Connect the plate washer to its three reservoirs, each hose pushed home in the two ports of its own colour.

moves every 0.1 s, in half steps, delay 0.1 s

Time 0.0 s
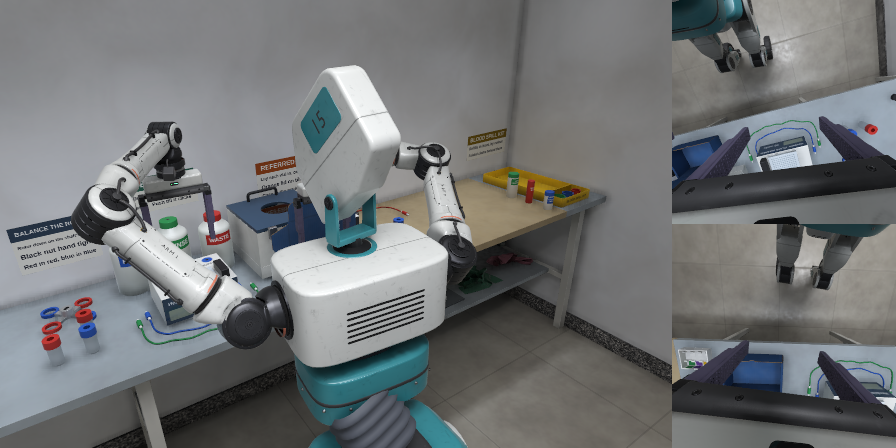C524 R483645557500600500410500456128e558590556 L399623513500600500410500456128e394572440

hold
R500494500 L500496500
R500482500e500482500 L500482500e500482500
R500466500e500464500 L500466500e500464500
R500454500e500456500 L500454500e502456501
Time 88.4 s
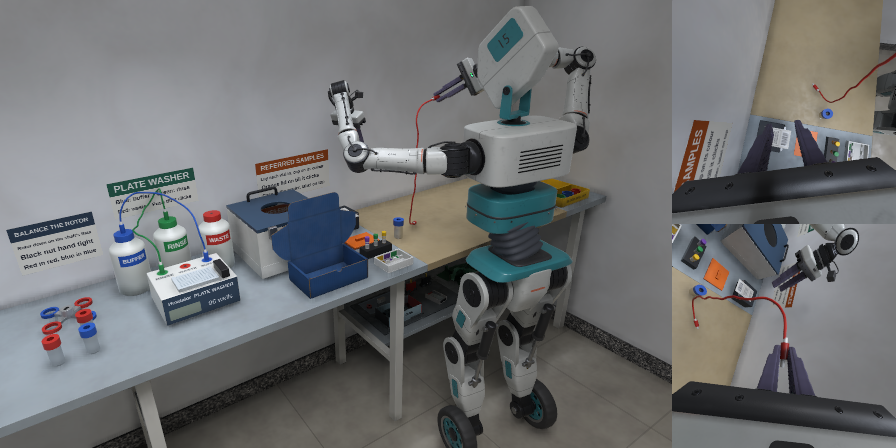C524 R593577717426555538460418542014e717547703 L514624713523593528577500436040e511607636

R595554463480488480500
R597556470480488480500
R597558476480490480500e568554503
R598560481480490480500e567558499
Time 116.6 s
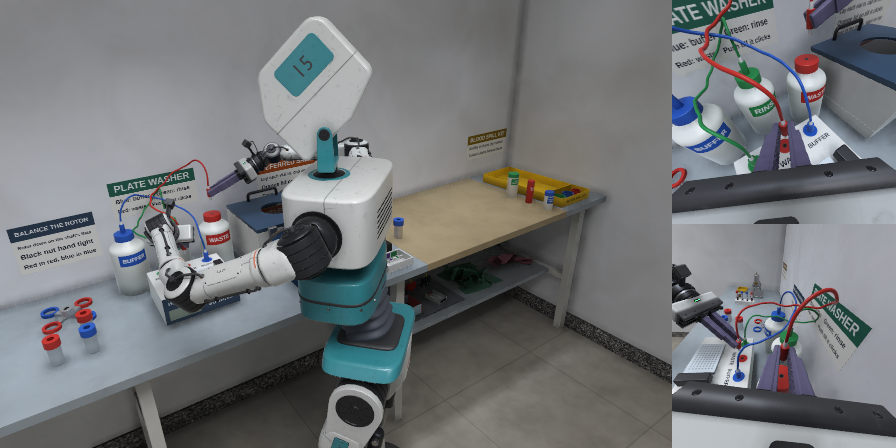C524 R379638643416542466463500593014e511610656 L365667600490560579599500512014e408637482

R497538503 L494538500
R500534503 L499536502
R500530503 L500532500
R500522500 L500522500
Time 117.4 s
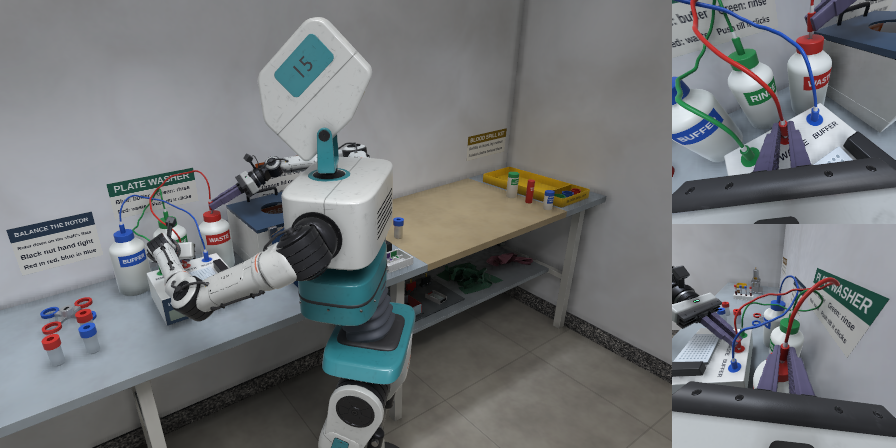C524 R378650644415541466463500593014e510614656 L363679600490557582599500512014e411643482

R500534500 L503532500
R499544502 L503542500
R497556500 L503550500
R497566500 L503556500
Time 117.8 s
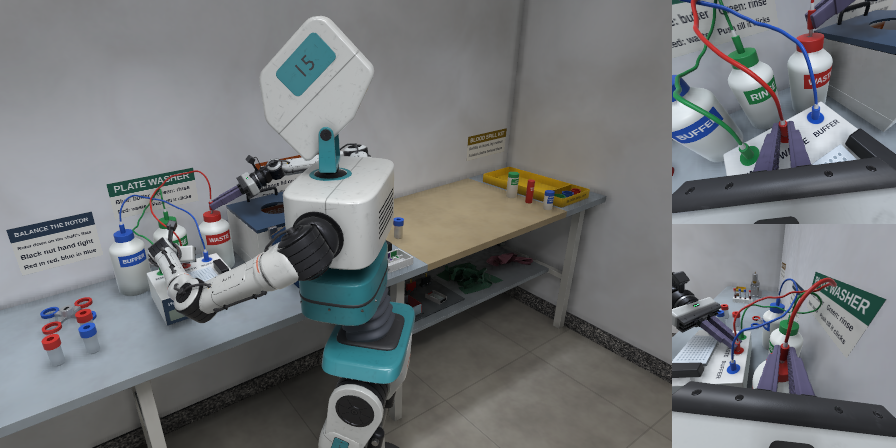C524 R379650644414537466463499593014e510615656 L363680600488554583599502513014e412645482

R497576500 L503564500
R497578500 L503564500
hold
hold
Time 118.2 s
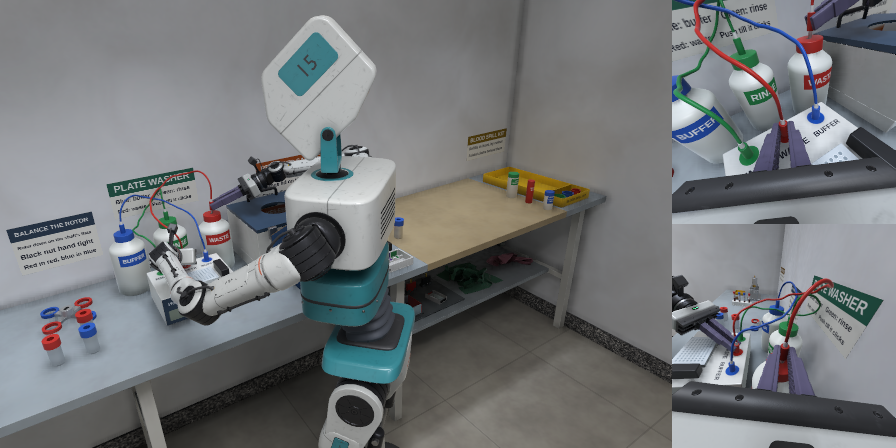C524 R379650644412534467464498593014e510616656 L363681600488552585599502513014e413646482

hold
R496562499 L503564500
R496546499 L503564500
R496528499 L501566498
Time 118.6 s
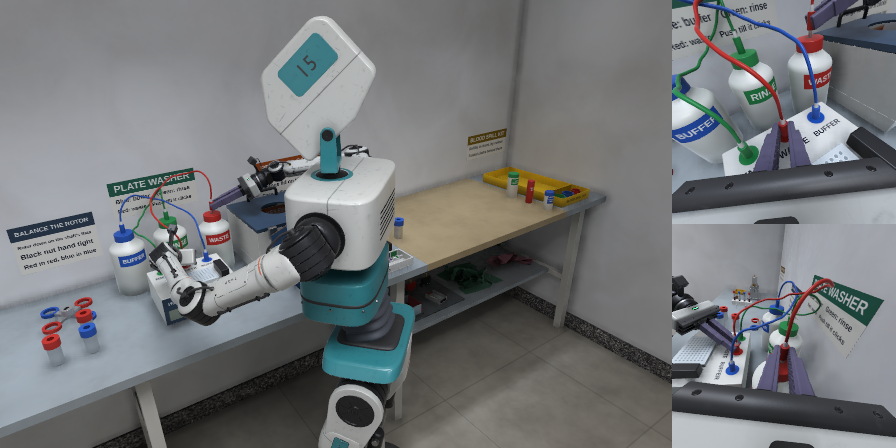C524 R379650644413536467464498593014e510616656 L363681600488552585599502513014e413646482

R497510500 L501568498
R497494500 L503568497
R496482502 L503568497
R495484503 L503568497
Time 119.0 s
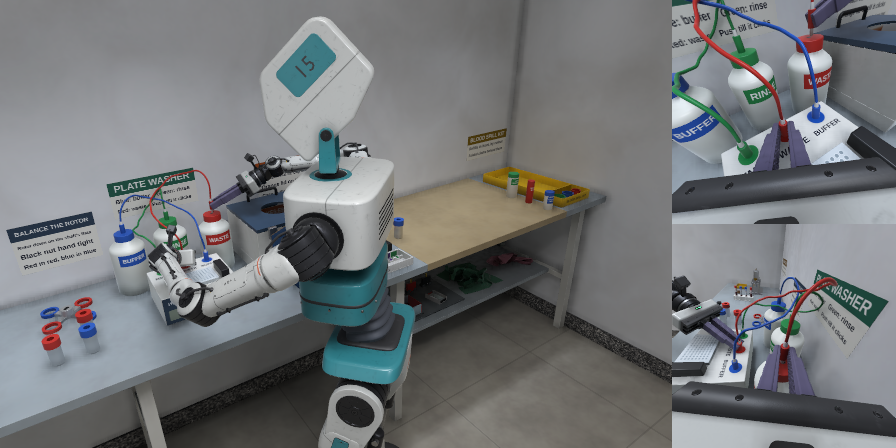C524 R379648643415541466463500593014e510614656 L363681600489551585599501512014e413647482

R493496505 L503570497
hold
hold
hold
hold
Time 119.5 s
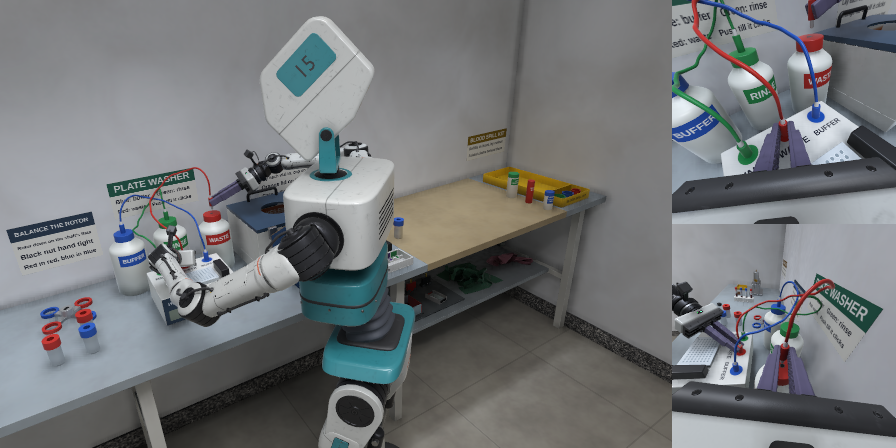C524 R379646643415541466463500593014e510613656 L363682600489551585599501512014e413647482

hold
R493508505
R492512506
R489514509
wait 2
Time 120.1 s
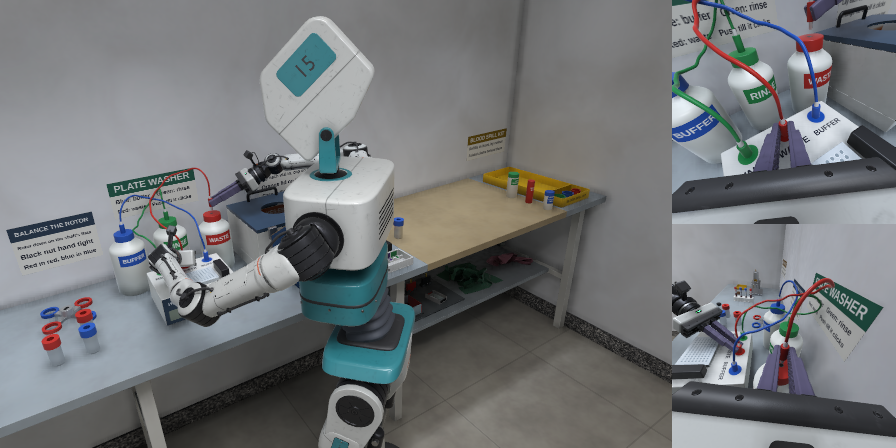C524 R378647644415541466463500593014e509613656 L363682600489551585599501512014e413647482

R493508505
hold
L504566498
R493512505e496492502 L504554498
R492518503e497496500 L504538498
R495516503 L504522498
R497512500 L503508500
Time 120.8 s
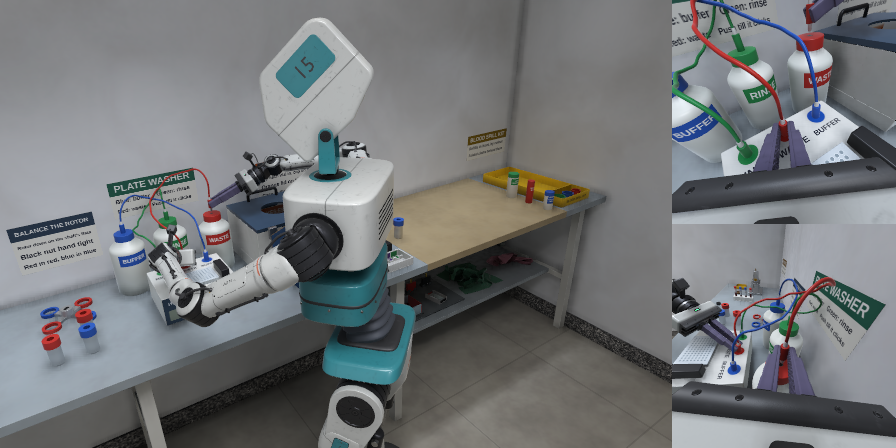C524 R378649644415541466463500593014e509613656 L363682600489553584599501513014e413647482

R499506502 L503502500
R500506500 L503498500
R500508500 L503496500
R500512500
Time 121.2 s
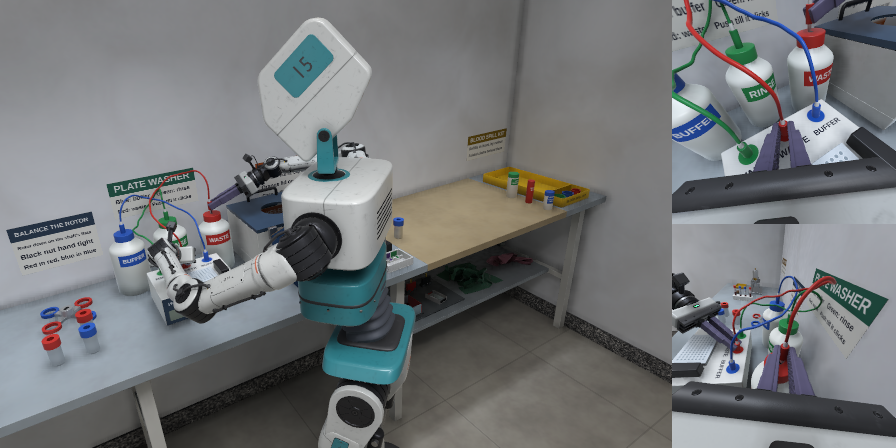C524 R377650644415540466463500593014e509613656 L363682600490557582599501512014e412645482

R500518500
R500524500
R500534500
R503544500
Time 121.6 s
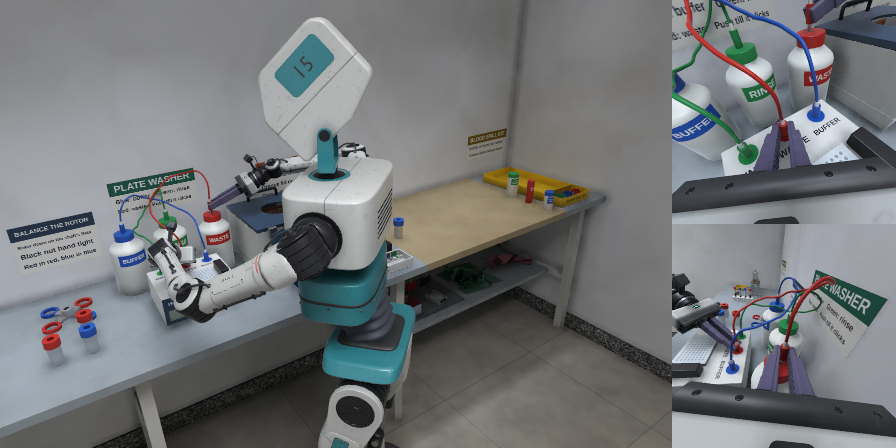C524 R377650644415539466463500593014e509614656 L363682600489557582599501513014e412645483

R503554500
R503566500
R503576500
R503586500
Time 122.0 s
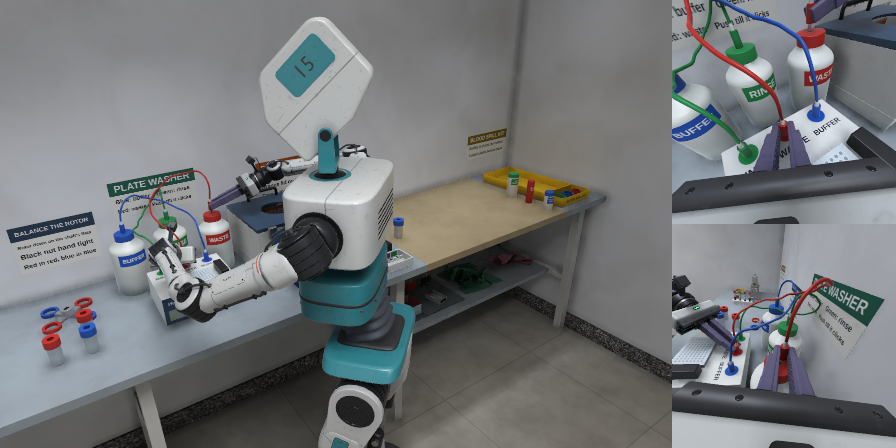C524 R378650644413535466463499593014e509615656 L363682600489557582599501513014e412645483

R503588500
hold
hold
R500574500
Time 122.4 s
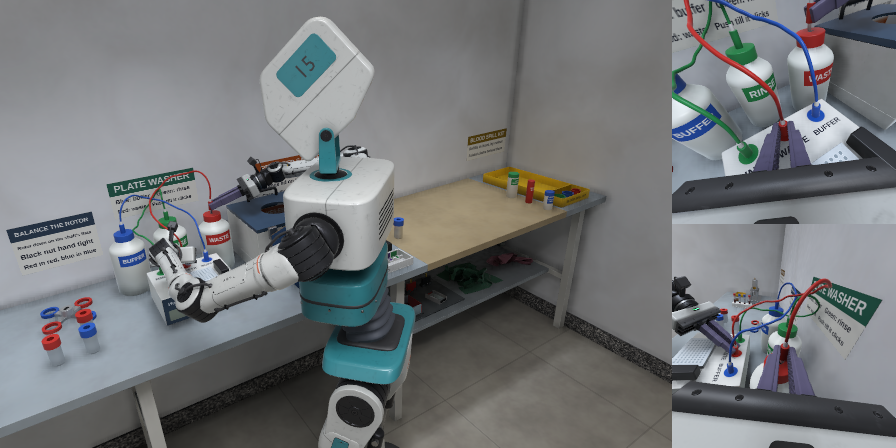C524 R378650644412533466463499593014e510616656 L363682600488557582599502513014e412645483

R497558500
R497544497 L503500500
R498528499 L501504498
R498514499
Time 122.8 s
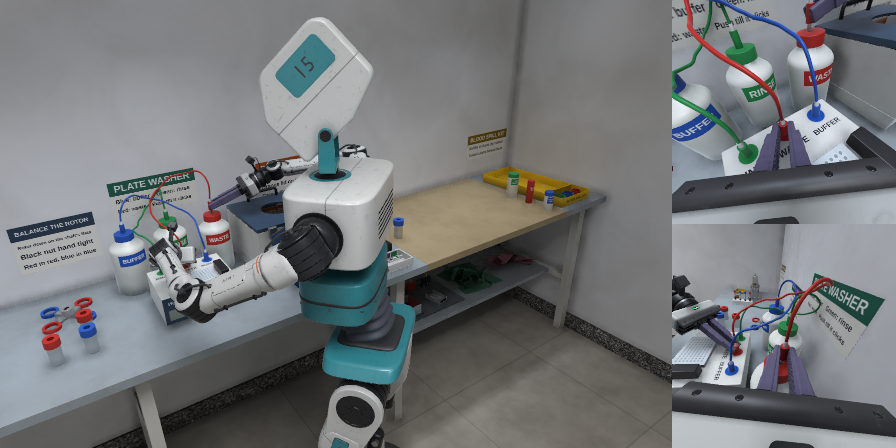C524 R378650644414537466463499593014e509615656 L363682600489557582599501513014e412645483

R498504499 L501504498500502497526
R498498499
R498496499 L502502494
R500496500 L505488475
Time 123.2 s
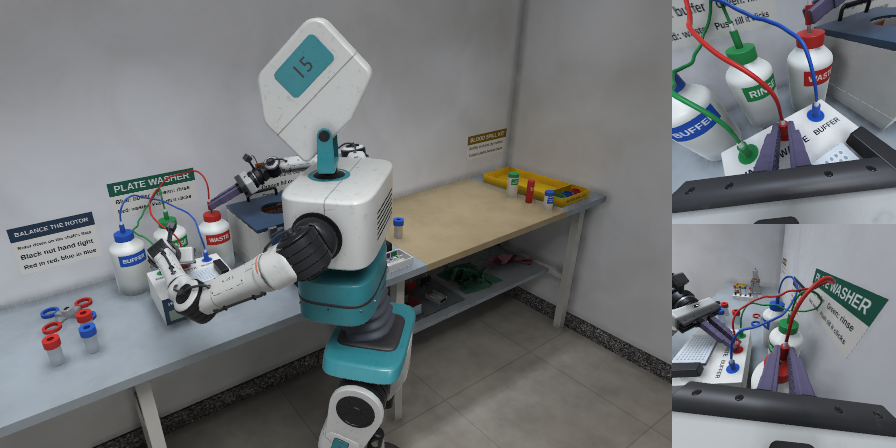C524 R377650644415541466463500593014e508613656 L363682600490556582599500512014e412645482

L505464454
L507442437e480486428
R500500500 L510426427498500499540
L510418427
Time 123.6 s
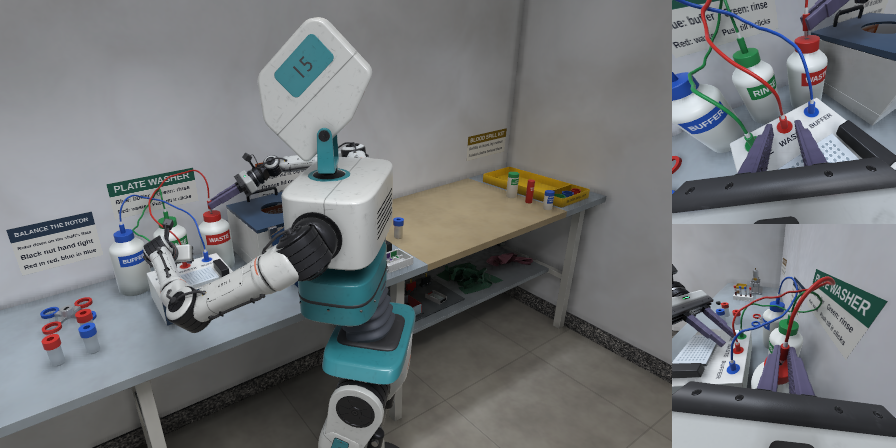C524 R377649644415541466463500593014e509613656 L364675591490557582599500512040e409644471

L509418434500502500540
L507440446500502500540
L504462459500500500527
L503482479
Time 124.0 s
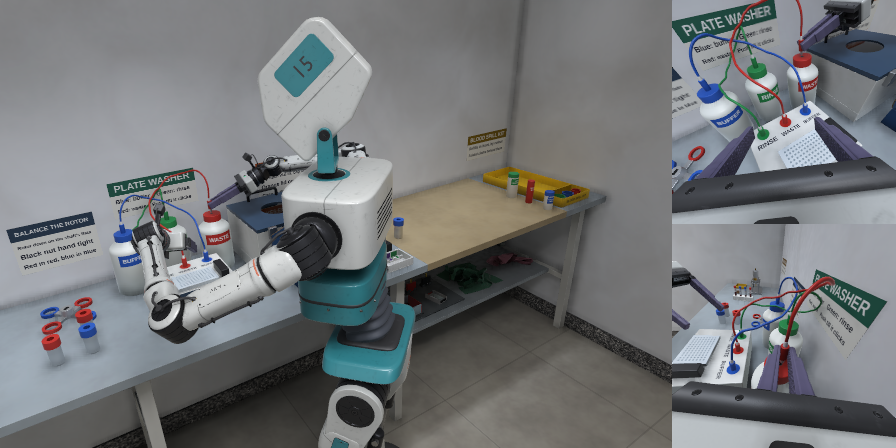C524 R377649644415541466463500593014e509613656 L366659576490557581599500512120e407640457

hold
hold
hold
L500500500
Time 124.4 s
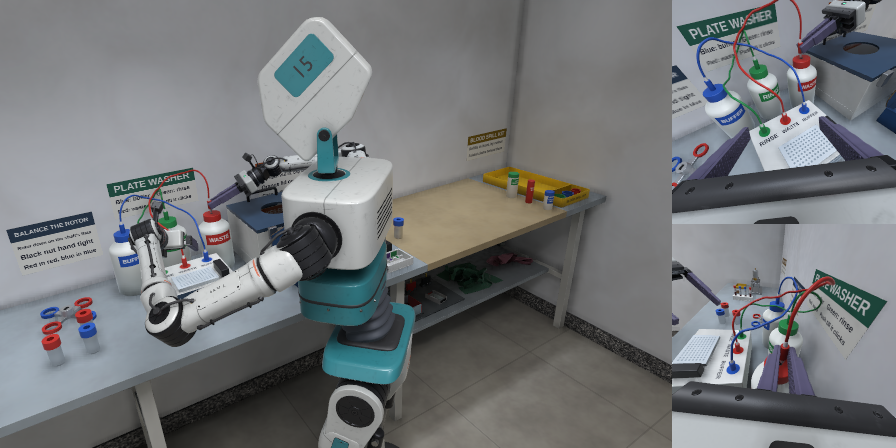C524 R377649644415541466463500593014e509613656 L367656573490557581599500512127e407639455

hold
R501500498
R503498497
R505494497
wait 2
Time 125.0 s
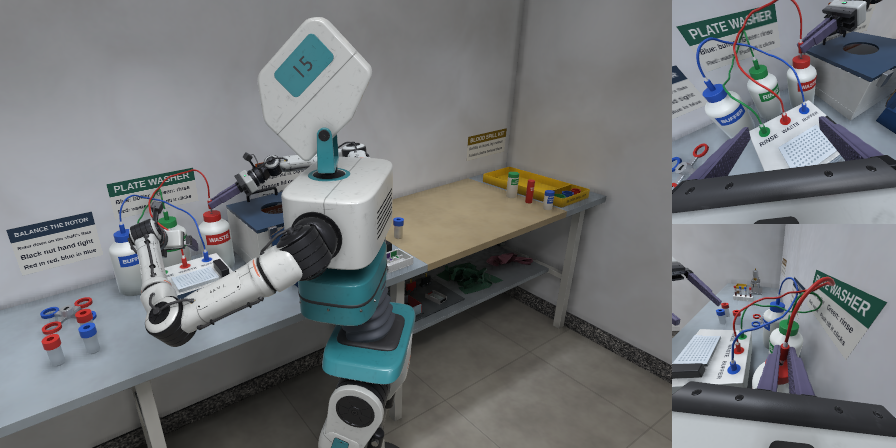C524 R378649644415541466463500593014e509613656 L367656573490557581599500512127e407639455

hold
R500502497
hold
R501504498
R501506498
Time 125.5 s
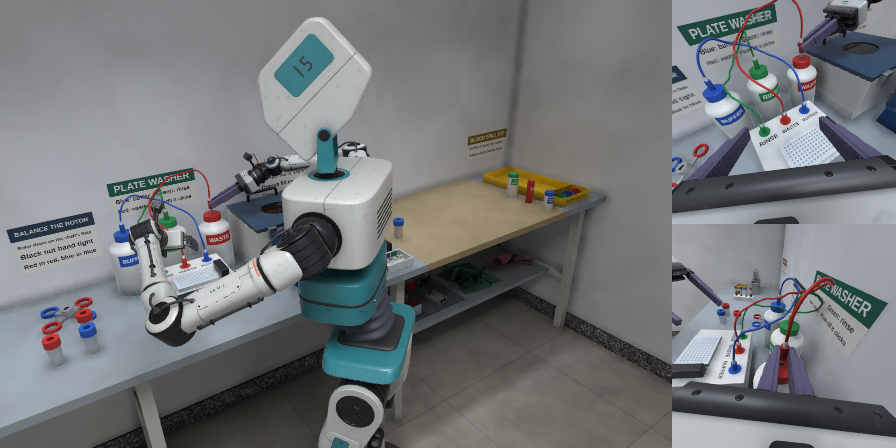C524 R378649643415541466463500593014e510613656 L367656573490557581599500512127e407639455

R500506500
R500506500
R500508500
R500508500
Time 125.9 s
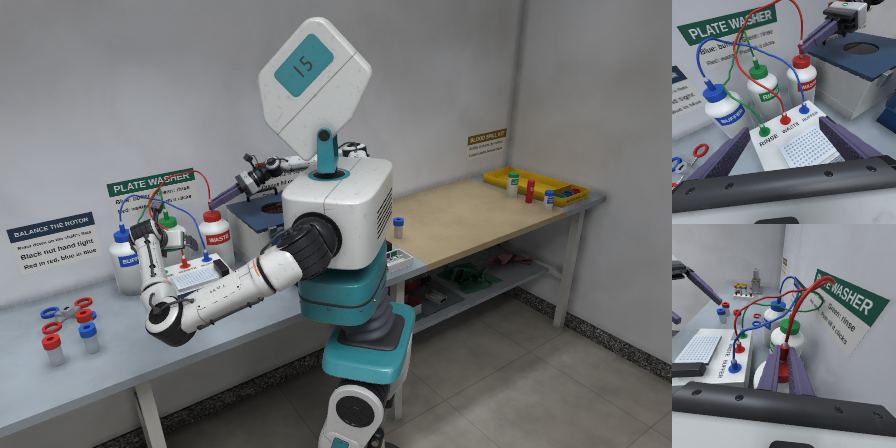C524 R378650643415541466463500593014e510613656 L367656573490557581599500512127e407639455

R500510500
R500512500
hold
hold
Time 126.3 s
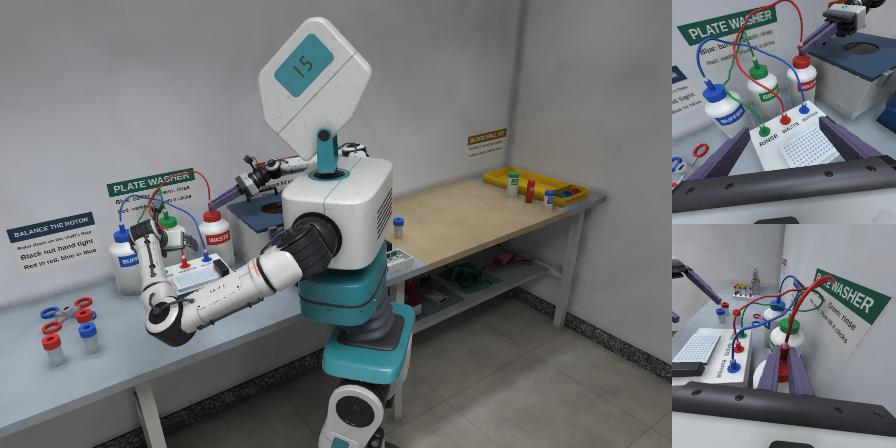C524 R378651643415540466463500593014e509614656 L367656573490557581599500512127e407639455

hold
R503518500
R503526500
R503532500
R504540501
